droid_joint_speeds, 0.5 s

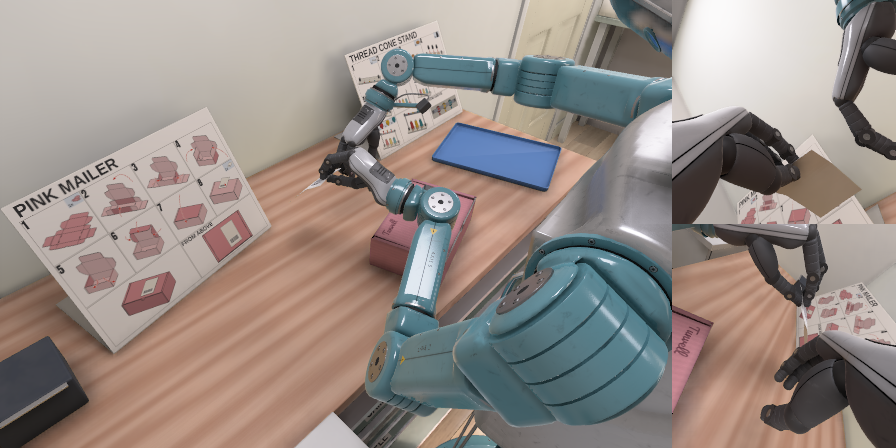R joints 82 28 -76 62 106 -66 -54, 583 -120 147, -1 2 -100, 17 99 2, 32, tips 15 23 125, 21 70 125, 4 70 125. L joints 33 -2 -60 96 -69 -78 71, 549 3 206, 84 21 -50, -49 -12 -86, 0, tips 17 -42 123, 24 -51 124, 3 -52 124. Torso joints 327. Base. Camera 51 509 698, 52 -55 -65, -72 -69 0

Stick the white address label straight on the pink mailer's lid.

[0.01, 0.00, -0.01, -0.01, -0.02, 0.00, 0.00, 0.67, 0.000, 0.000, 0.000, 0.000, 0.000, 0.000, 0.000, 0.000, 0.000, 0.10, -0.08, -0.15, -0.19, -0.06, -0.13, 0.14, 1.00, 0.000, 0.000, 0.000, -0.002, 0.002, -0.001, -0.001, 0.001, -0.002, 0.001, 0.000, 0.000, 0.000]
